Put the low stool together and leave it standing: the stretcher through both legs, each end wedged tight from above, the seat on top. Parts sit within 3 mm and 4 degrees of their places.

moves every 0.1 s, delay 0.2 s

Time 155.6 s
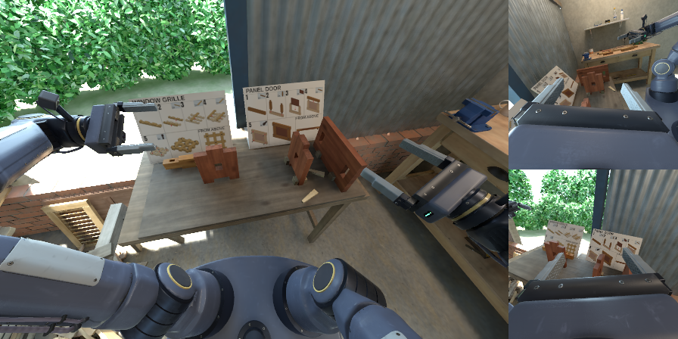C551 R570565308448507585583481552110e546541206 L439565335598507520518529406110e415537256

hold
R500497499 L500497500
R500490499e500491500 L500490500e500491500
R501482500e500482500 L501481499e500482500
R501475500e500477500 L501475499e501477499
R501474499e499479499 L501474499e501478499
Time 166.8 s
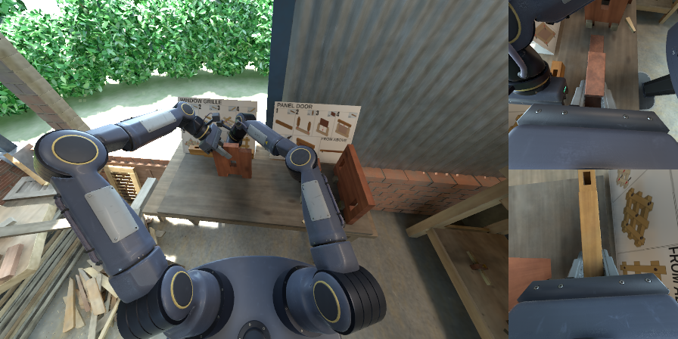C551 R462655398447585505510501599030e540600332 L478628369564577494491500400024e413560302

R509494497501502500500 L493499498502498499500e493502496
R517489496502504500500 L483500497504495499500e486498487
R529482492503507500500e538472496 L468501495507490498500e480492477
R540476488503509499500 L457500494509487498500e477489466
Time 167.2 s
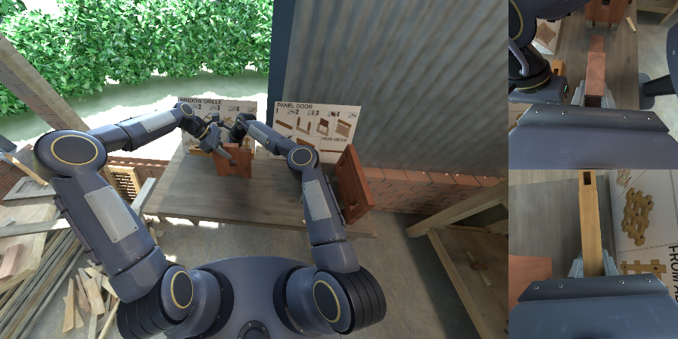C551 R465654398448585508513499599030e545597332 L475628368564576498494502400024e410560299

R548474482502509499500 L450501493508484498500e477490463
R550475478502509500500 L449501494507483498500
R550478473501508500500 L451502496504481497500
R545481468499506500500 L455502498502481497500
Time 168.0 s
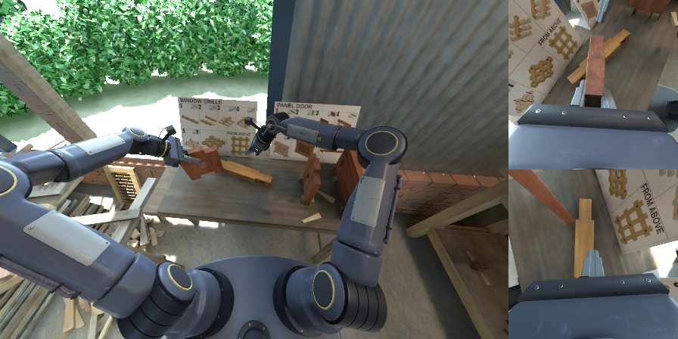C551 R497639380451584521533496594000e583569315 L439630367560571537539514409024e398553275

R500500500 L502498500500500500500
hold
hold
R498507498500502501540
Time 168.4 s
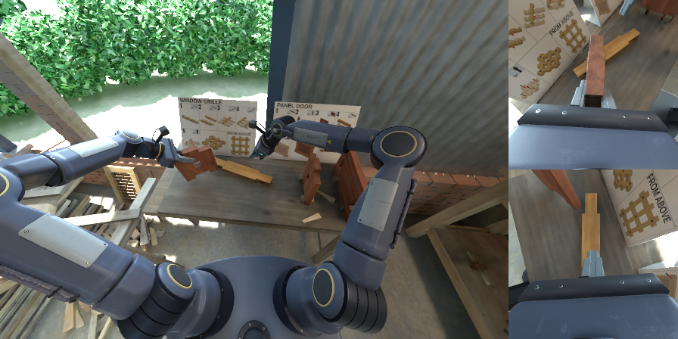C551 R498639377451585520533497594000e583569314 L437630368559571539543514411024e398552275

R496517498500503502540
R491530498500504502540
R489537499500505502540
R488533498499504502540
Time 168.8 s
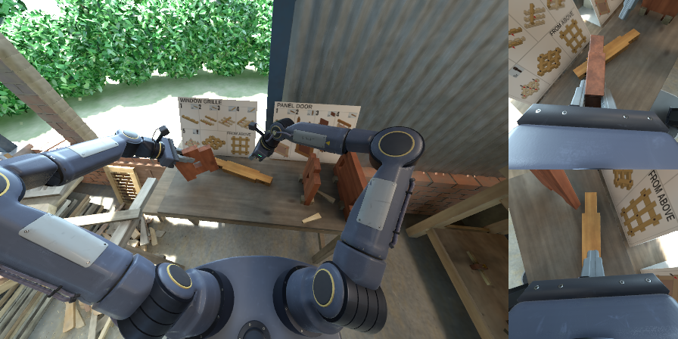C551 R497644377450584521536498593011e582571316 L437630368559571539543514411024e398552275

R491523499499503502540
R496512500499501501533
R499504499
hold
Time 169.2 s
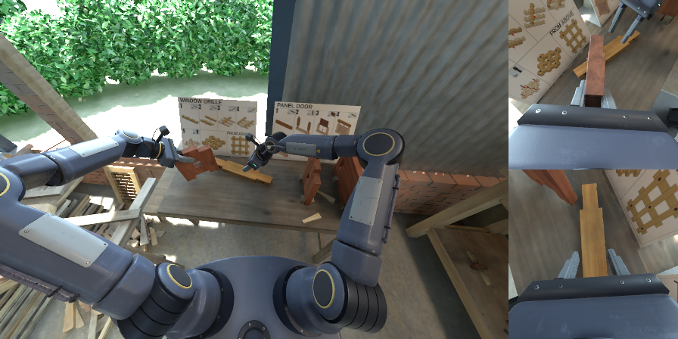C551 R492657377449583522540500591076e579575320 L437630367559571539543514411024e398552275

hold
R498504500
R495510502
R490517504501501501500
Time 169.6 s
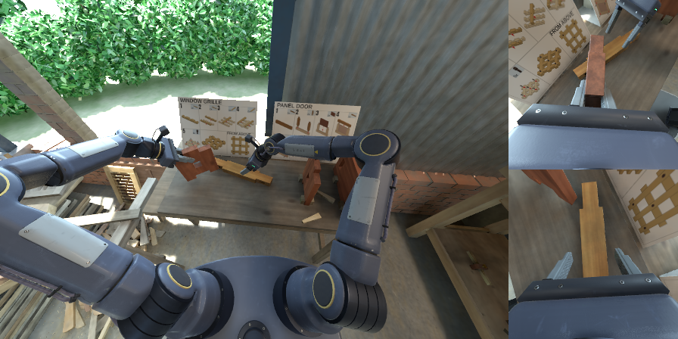C551 R492657377449583522540500592080e579576321 L437630367559571539543514411024e398552275

R486521505
R486522505
R488520505
R491515503
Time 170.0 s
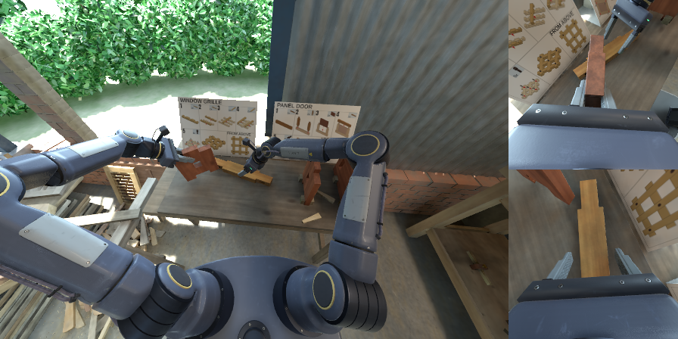C551 R487666379448583523541500591080e574581325 L437630367559571539543514411024e398552275

R494511502500500500460
R496506501500500500460
R498502501500500500460
R500500499
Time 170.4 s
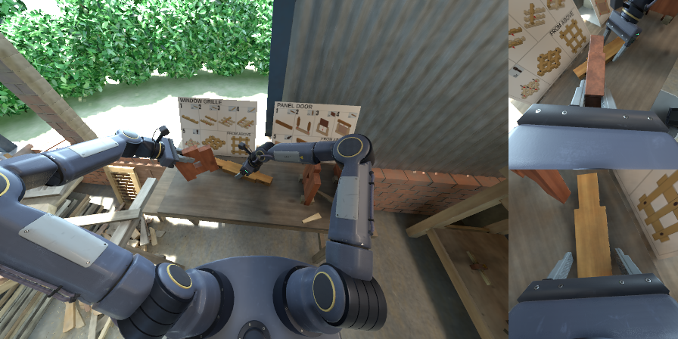C551 R483671381449583523541500591080e570585327 L437630367559571539543514411024e398552274

R501500499500500500460
R501499499500500500460
R501499499500500500490
R501499499500500500490
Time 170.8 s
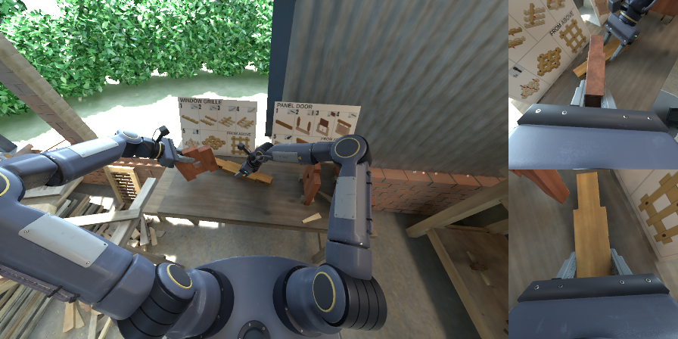C551 R483671381449583523541500591060e570586327 L437630367559571539543514411024e398552275

R501499499500500500490
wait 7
R501500500
hold
hold
hold
R501493499
R501486499e499491497
R500475499
R501469499
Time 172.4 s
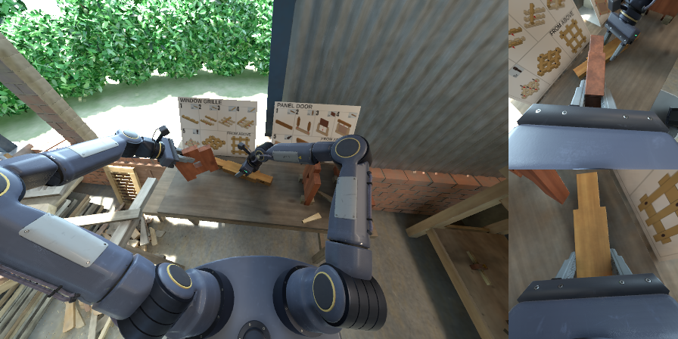C551 R483669381449583523541500591060e570584327 L437631367559571539543513411024e398552274

R501473499
R501481499
hold
hold
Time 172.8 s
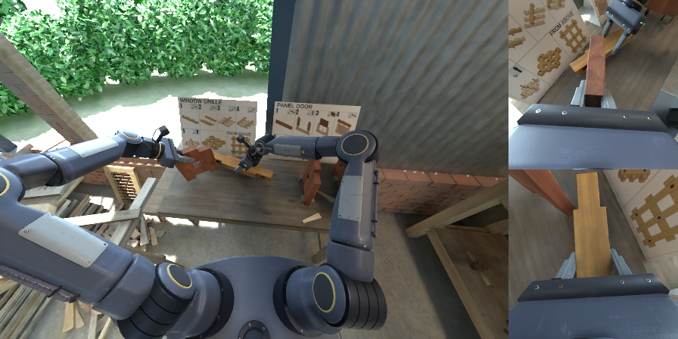C551 R483659381449583523541500591060e571579325 L437630367559571539543514411024e398552274

hold
R501498499
R501498498
R501498497500502501500
R502498495498505503500
